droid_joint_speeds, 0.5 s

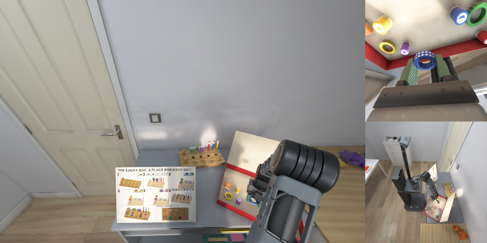R joints 34 33 117 -2 41 0, 359 -210 108, -17 9 -98, -54 -84 2, 43. Torso joints 578. Base. Camera 29 167 808, 85 1 -53, 1 -100 0

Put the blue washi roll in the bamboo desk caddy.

[-0.54, 0.09, -0.31, 0.21, 0.28, 0.96, 0.60, 0.000, 0.000, 0.000, 0.000]
